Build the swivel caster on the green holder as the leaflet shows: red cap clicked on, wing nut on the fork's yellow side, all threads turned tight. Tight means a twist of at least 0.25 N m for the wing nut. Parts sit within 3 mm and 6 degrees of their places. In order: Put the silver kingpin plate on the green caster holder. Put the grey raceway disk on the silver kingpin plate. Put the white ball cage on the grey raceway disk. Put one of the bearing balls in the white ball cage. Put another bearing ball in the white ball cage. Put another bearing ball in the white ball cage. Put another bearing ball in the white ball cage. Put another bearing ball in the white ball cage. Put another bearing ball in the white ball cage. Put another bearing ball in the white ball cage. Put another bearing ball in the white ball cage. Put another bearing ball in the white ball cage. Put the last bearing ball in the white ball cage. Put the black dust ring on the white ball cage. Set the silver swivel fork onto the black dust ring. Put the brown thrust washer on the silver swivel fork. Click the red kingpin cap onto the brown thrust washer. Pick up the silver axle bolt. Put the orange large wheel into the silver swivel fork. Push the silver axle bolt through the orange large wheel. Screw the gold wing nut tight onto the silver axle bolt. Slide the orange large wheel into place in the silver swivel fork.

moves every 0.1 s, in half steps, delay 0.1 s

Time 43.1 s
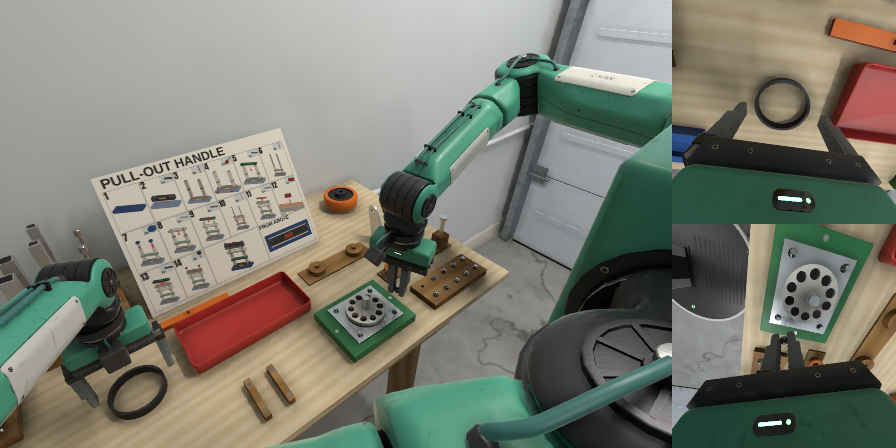C535 R525638380501600499413501549011e588555442 L410644339500600501579499561106e435561253

R471488471
R488492486
hold
hold
hold
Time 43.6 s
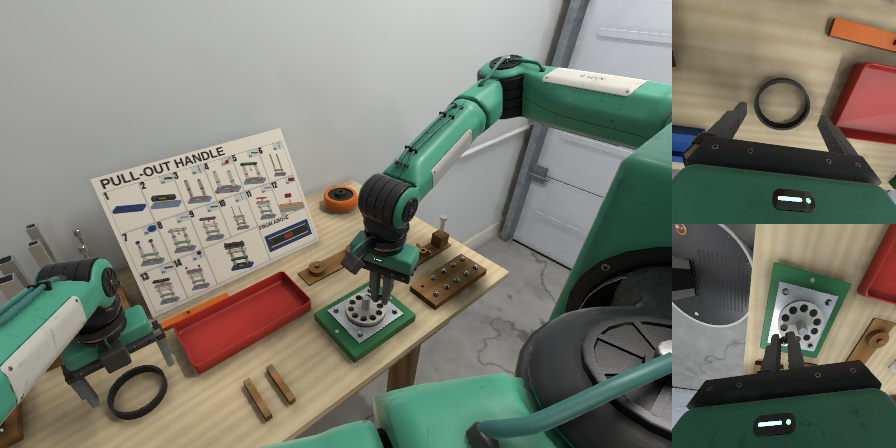C535 R518635374500600498413501549011e580555438 L410644339500600501579499561106e435561254

hold
R500518500
R500536500
R502542499
R502536499
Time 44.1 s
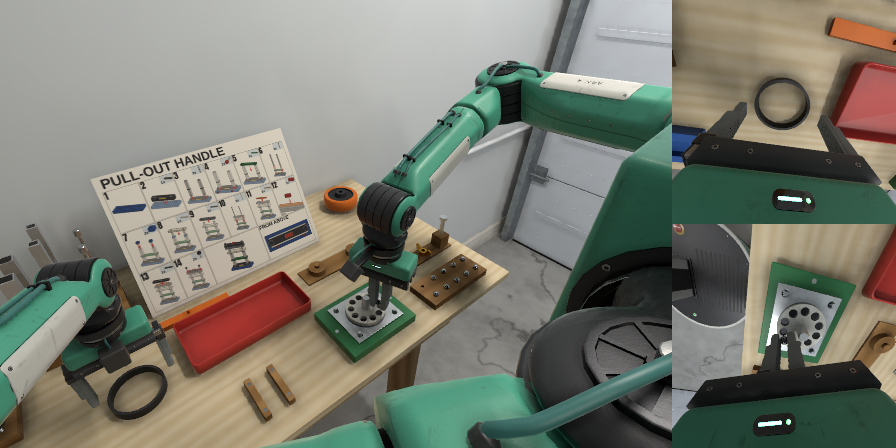C535 R517642374500600498413501549011e579559437 L410644339500600501579499561106e435561253

R502522499
hold
hold
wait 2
R503498501500500500510
R503498501500500500505
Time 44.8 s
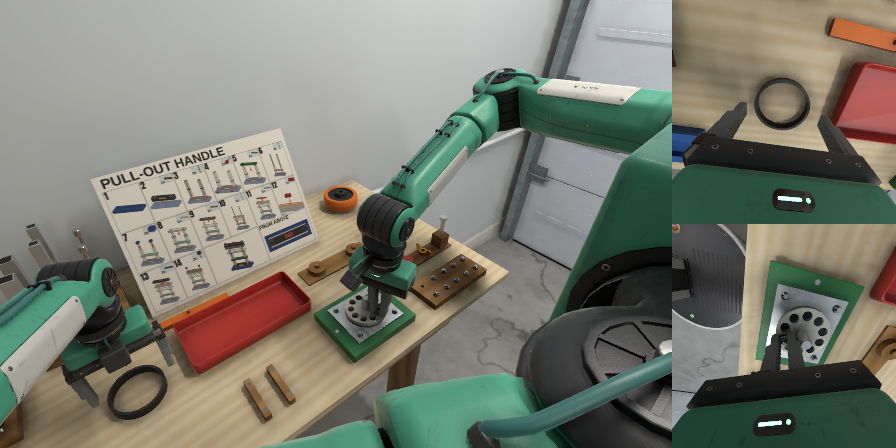C535 R517645373500600498413501549020e579560437 L410644339500600501579499561106e435561253

hold
hold
R502490499
R503474498
R504460499
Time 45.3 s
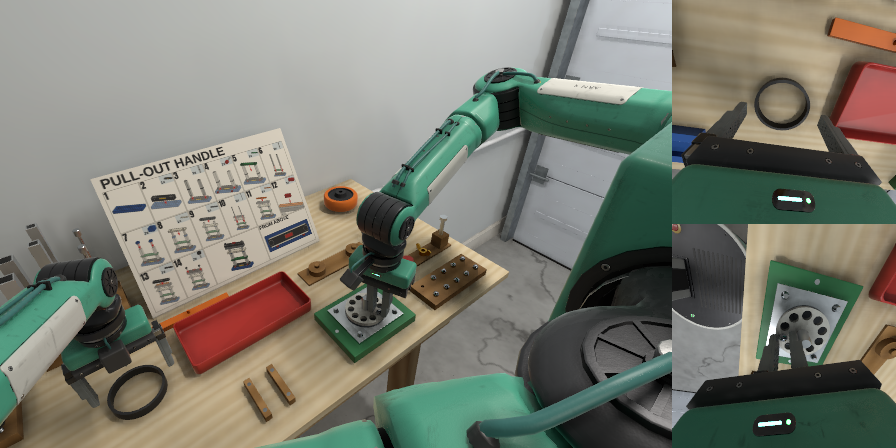C535 R517643373500600498413501549016e579560437 L410644339500600501579499561106e435561253

R506452501e507472507
R512460504e510474508
R520476508e517482510
R536496517498500501504e534494518
R556512525
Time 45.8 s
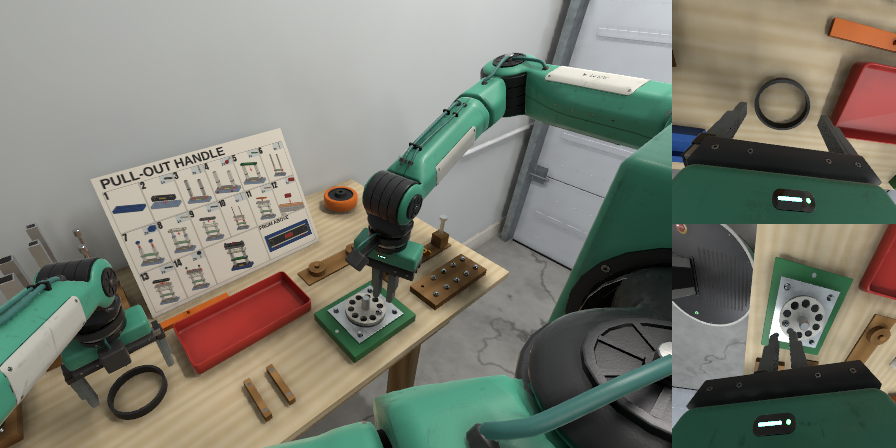C535 R520635375500600498413501549017e581554439 L410644339500600501579499561106e435561253

R572520536500500500503
R583524540
R586526541
R585528539
R570522532e570502518
